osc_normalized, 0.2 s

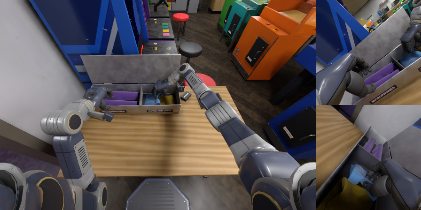R 622 -3 67, 0 17 -99, 1 99 17, 0, tips 17 43 122, 20 59 125, 4 57 125, -12 53 122, -27 55 109. L 457 219 223, 42 -4 -91, -90 7 -42, 32, tips 15 -23 125, 21 -71 125, 4 -70 125, -12 -70 122, -27 -73 109. Base. Head 0 52. Camera 109 0 643, 61 0 -79, 0 -100 0

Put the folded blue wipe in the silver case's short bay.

[0.003, -0.023, -0.012, 0.000, 0.000, 0.000, 1.00, 0.000, 0.000, 0.000, 0.000, 0.000, 0.000, 0.000, 0.000, 0.000, 0.000, 0.000, 0.000, 0.000, 0.000, 0.000, 0.000, 0.000, 0.000, 0.000, 0.000, 0.000, 0.33, 0.000, 0.000, 0.000, 0.000, 0.000, 0.000, 0.000, 0.000, 0.000, 0.000, 0.000, 0.000, 0.000, 0.000, 0.000, 0.000, 0.000, 0.000, 0.000, 0.000]
